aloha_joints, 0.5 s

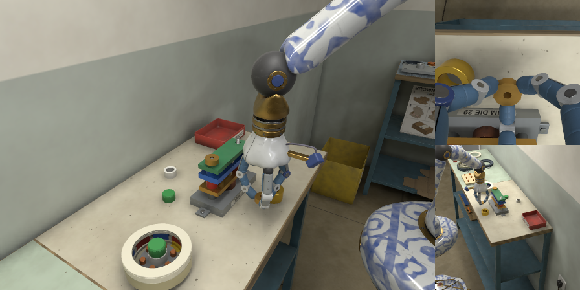R joints 2 18 28 116 -11 49 -28, 425 144 51, 0 -1 -100, 50 86 -1, 22, tips 0 -19 145, 16 9 145, -17 10 145. Torso joints 466. Base. Camera 252 610 431, 46 -75 -47, -86 -52 0
[0.043, 0.307, 0.490, 2.022, -0.200, 0.858, -0.486, 0.16, 0.000, -0.019, 0.145, 0.016, 0.009, 0.145, -0.017, 0.010, 0.145, 0.466, 0.000, 0.000, 0.000]

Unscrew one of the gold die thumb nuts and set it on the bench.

[0.003, 0.365, 0.448, 2.066, -0.236, 0.756, -0.351, 0.05, 0.000, 0.005, 0.131, -0.015, -0.007, 0.122, 0.014, -0.008, 0.122, 0.466, 0.000, 0.000, 0.000]
